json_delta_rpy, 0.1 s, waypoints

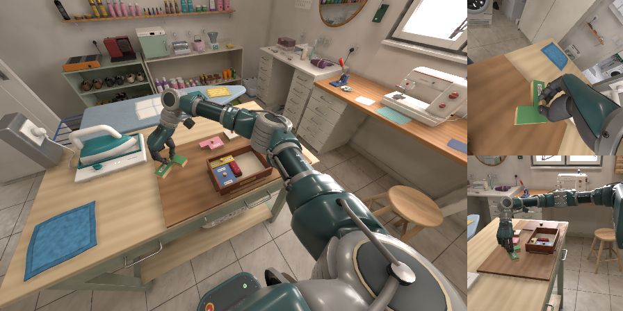R 587 23 113, -1 0 -100, -28 96 0, 7, tips 15 35 124, 24 58 126, 6 56 125, -10 40 61, -21 40 55. Base. Head -26 48. Camera 126 -36 570, 60 -29 -75, -43 -90 0

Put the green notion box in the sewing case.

{"arm": {"position": {"x": -24.9, "y": -53.5, "z": 15.6}, "rotation": {"roll": -0.1, "pitch": 0.0, "yaw": -25.5}, "grip": 0.00, "thumb": {"thumb_x": 1.0, "thumb_y": 9.5, "thumb_z": -3.0}, "index": {"index_x": -1.0, "index_y": -7.0, "index_z": -2.0}, "middle": {"middle_x": 0.0, "middle_y": -3.5, "middle_z": -2.0}, "ring": {"ring_x": 0.0, "ring_y": 0.5, "ring_z": -2.7}, "little": {"little_x": 0.0, "little_y": 0.0, "little_z": -2.0}}, "base": {"forward": 0.0, "left": -0.4, "turn_left": 0.0}, "head": {"pan": 0.6, "tilt": 0.1}}
